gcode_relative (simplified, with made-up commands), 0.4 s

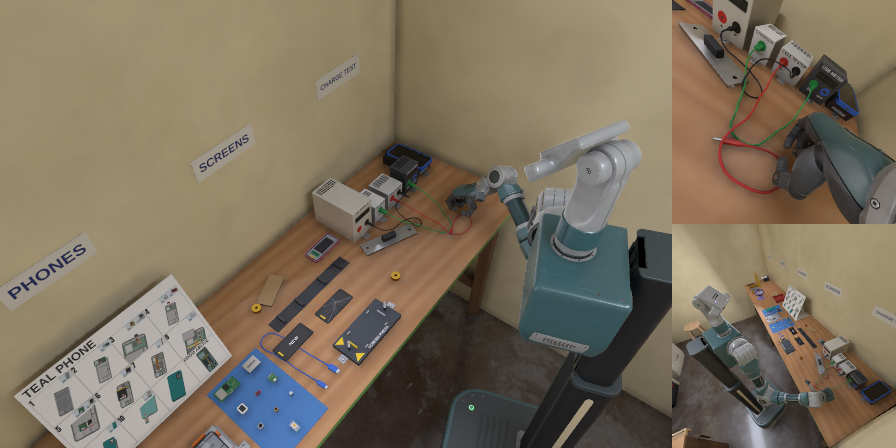R 309 -520 19, 5 11 -99, 95 -31 1, 6, tips 17 32 106, 18 63 108, 6 43 74, -10 40 66, -21 39 60. Base. Camera 211 694 1226, 29 -63 -72, -93 -35 -7

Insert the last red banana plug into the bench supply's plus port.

G91 G1 X1.3 Y7.1 Z-21.0 A0.0 B0.0 C0.0 S5.6
